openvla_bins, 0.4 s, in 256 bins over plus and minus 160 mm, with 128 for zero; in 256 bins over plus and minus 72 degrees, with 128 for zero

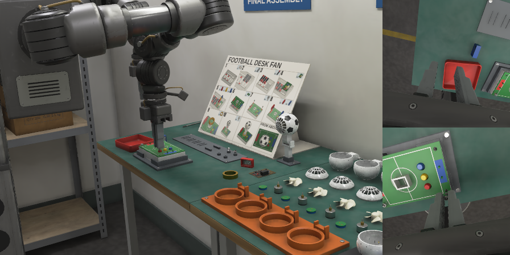R -94 46 1404, 6 97 25, 49 19 -85, 8. L -162 -108 1697, 6 97 25, 50 19 -85, 29. Base. Camera 469, -6 -97 -25

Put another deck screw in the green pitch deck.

128 129 128 128 128 128 0 128 128 128 128 128 128 66 128 128 128
